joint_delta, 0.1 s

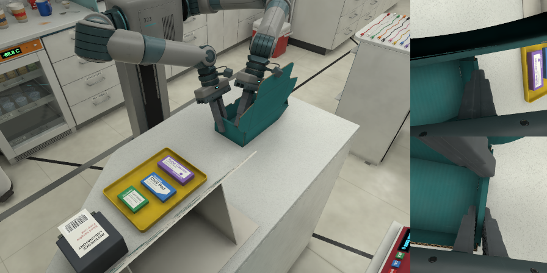R joints 110 27 -116 114 -107 67 -94, 643 -106 37, 43 -2 -90, 8 -100 6, 11. L joints 104 14 -108 81 114 -48 65, 704 -95 88, 15 -50 -85, 7 -85 51, 0. Torso joints 636. Base. Camera 1212 -675 718, -57 48 -67, 66 75 -2

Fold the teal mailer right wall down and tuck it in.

R502495499498502505499497 L491494491496492502501500 T499 B500500500
